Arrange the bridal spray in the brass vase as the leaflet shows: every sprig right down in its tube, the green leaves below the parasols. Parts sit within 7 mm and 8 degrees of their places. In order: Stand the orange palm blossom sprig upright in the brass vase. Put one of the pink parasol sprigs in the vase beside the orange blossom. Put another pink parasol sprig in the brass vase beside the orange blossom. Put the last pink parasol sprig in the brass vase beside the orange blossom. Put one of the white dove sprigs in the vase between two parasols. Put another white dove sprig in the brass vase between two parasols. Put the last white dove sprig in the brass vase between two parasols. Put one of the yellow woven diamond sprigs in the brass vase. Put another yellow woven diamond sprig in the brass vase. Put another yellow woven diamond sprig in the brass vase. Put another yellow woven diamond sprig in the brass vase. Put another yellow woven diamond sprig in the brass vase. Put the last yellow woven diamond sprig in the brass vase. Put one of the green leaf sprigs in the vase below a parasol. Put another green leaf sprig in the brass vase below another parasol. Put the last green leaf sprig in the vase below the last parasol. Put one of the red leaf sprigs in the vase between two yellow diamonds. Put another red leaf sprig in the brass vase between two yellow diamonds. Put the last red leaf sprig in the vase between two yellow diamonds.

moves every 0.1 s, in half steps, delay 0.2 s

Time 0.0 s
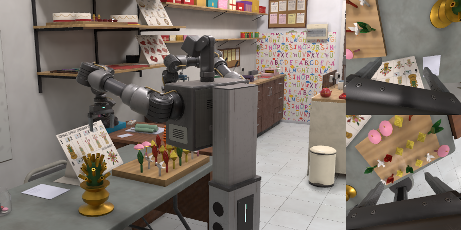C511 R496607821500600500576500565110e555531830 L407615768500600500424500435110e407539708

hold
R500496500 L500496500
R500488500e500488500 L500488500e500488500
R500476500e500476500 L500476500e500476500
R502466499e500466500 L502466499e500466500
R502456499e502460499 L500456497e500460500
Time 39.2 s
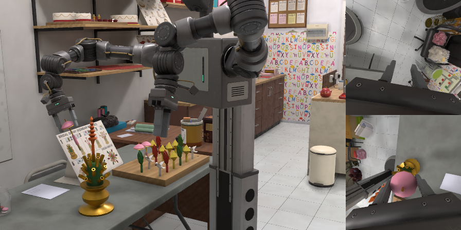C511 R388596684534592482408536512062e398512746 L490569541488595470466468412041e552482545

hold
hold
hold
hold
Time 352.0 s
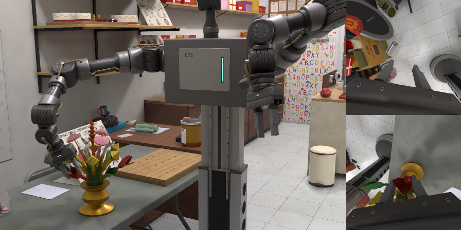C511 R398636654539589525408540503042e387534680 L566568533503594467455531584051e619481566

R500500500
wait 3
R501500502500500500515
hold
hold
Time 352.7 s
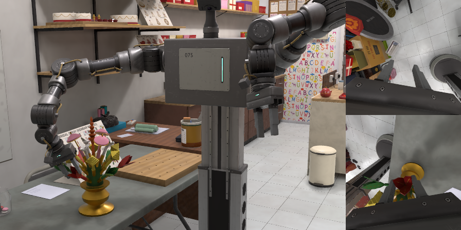C511 R398636654540588525408540503042e387534681 L566568534503594467455531584051e619481566

hold
hold
R497494492
R492486481
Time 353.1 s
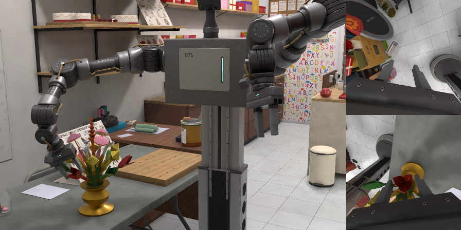C511 R398636654540588525408540503057e387534681 L566568534503594467455531584051e619481566

R488474466
R484464454501500502503
R478454443
R476446437500500500525
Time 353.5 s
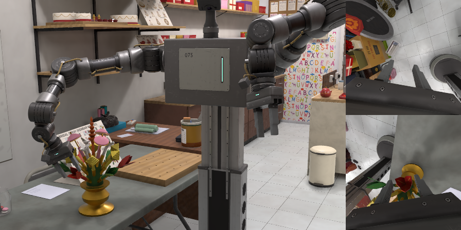C511 R396633649540588525408540503057e388533678 L566568534503594467455531584051e619481566

R477434436e525460434
R480422442500500500529e525446439
R481418451e524440447
R486424463500500500512e525448457
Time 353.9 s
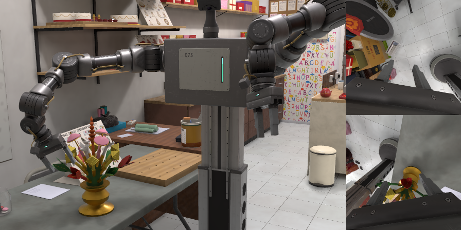C511 R391620636540588525408540503090e392527666 L566568534503594467455531584051e619481566

R490436475e519458469
R493452485e517468479
R495474491e510476487
R498490497e505492493
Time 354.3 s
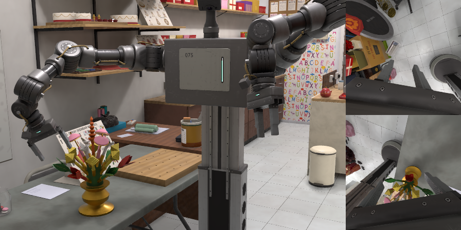C511 R388605629540589524408540503109e396516656 L566568534503594467455531584051e619481566

hold
hold
hold
hold
